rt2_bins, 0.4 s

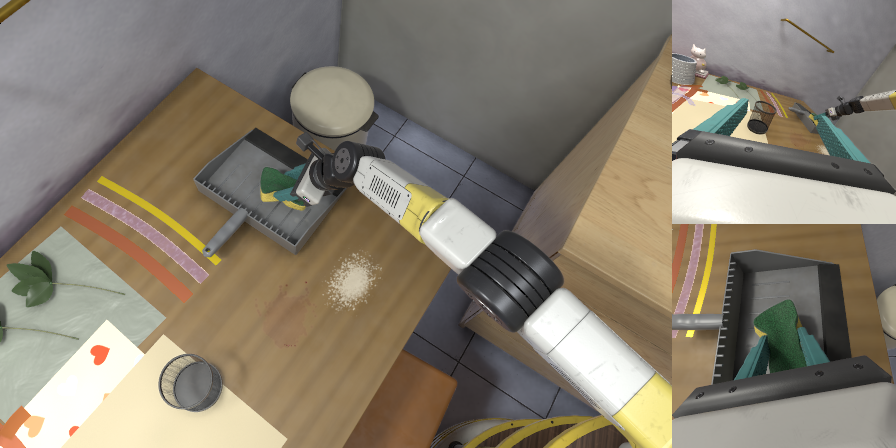R 845 -524 55, 60 -5 -80, -9 -100 0, 45. L 614 101 247, 76 -65 -7, -63 -75 20, 110. Camera 622 -63 1026, 8 -39 -92, -95 -31 4

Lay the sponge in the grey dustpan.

0 127 128 116 128 128 128 155 128 128 128 128 128 128 0
